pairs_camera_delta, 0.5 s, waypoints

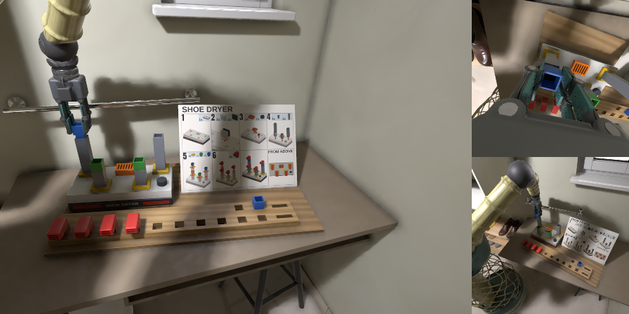R -474 -96 866, -6 85 52, 98 -4 18, 31. Camera 633, 6 -86 -51

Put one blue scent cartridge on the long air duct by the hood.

position x=-1 y=+12 z=+7 rotation rx=-0.1 ry=+0.0 rz=+0.0 grip=-6
